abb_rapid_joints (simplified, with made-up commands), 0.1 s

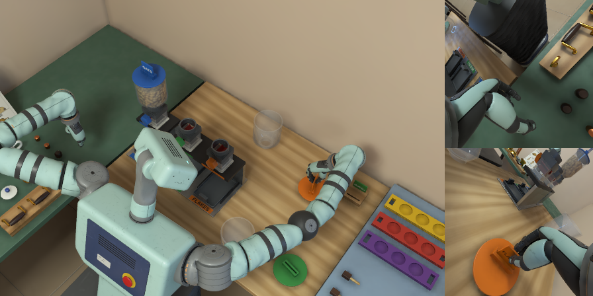R joints 89 47 -31 39 139 -129 -45, 676 -283 60, 1 -3 -100, -19 98 -3, 0, tips 13 33 104, 18 45 105, 3 45 105. L joints 102 147 -86 131 142 -96 -61, 291 498 123, 6 54 -84, 4 84 54, 31, tips 13 -9 104, 12 -69 105, 5 -37 62. Torso joints 77. Base. Camera -247 -555 1478, 48 35 -80, 58 -81 -1
T_ROB_R: MoveAbsJ [89.2,47.4,-31.2,38.7,139.4,-129.2,-44.6], v10, fine, tool0;
T_ROB_R: g_MoveTo 0.2;
T_ROB_R: Set_thumb [13.1,32.6,104.4];
T_ROB_R: Set_index [17.9,45.4,104.9];
T_ROB_R: Set_middle [3.4,45.4,105.3];
T_ROB_L: MoveAbsJ [101.6,147.3,-85.9,130.8,141.6,-95.7,-60.9], v10, fine, tool0;
T_ROB_L: g_MoveTo 31.1;
T_ROB_L: Set_thumb [12.8,-9.1,104.4];
T_ROB_L: Set_index [12.4,-68.7,105.3];
T_ROB_L: Set_middle [5.2,-36.8,62.3];
Set_torso [76.8];
Set_base [0.0,0.0,0.0];

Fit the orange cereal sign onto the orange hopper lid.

T_ROB_R: MoveAbsJ [89.0,47.4,-31.1,39.0,139.1,-128.9,-44.8], v20, fine, tool0;
T_ROB_R: g_MoveTo 0.0;
T_ROB_R: Set_thumb [14.5,40.5,101.8];
T_ROB_R: Set_index [17.6,41.3,103.3];
T_ROB_R: Set_middle [3.6,42.7,104.1];
T_ROB_L: MoveAbsJ [101.6,147.2,-86.0,130.7,141.6,-95.7,-60.9], v10, fine, tool0;
T_ROB_L: g_MoveTo 31.3;
T_ROB_L: Set_thumb [13.0,-9.5,104.9];
T_ROB_L: Set_index [12.3,-68.5,105.3];
T_ROB_L: Set_middle [5.2,-36.9,61.7];
Set_base [0.2,0.1,0.0];
